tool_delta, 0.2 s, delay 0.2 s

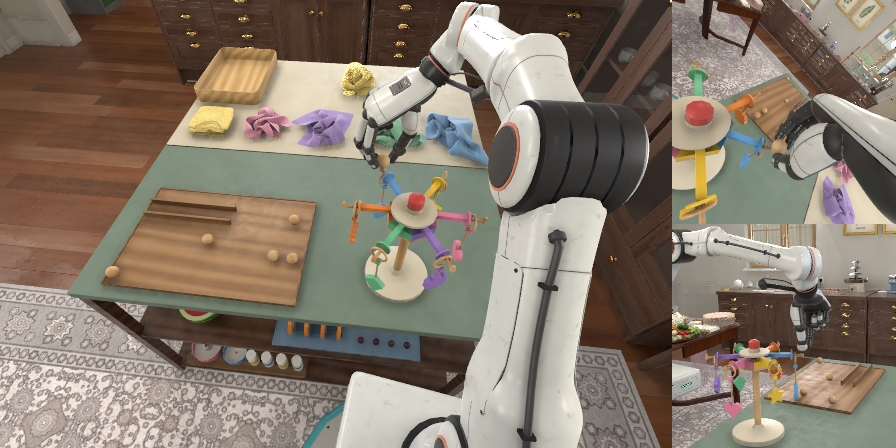R 112 512 598, -2 100 0, -98 -2 -17, 19, tips 22 47 176, 34 90 178, 9 85 177, -15 61 79, -32 60 72. Base. Camera 1587, 0 79 62, 100 0 0

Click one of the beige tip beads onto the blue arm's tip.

R500500494500500500485t503519494i497484495m500497499r500501500l501500500 B500500500
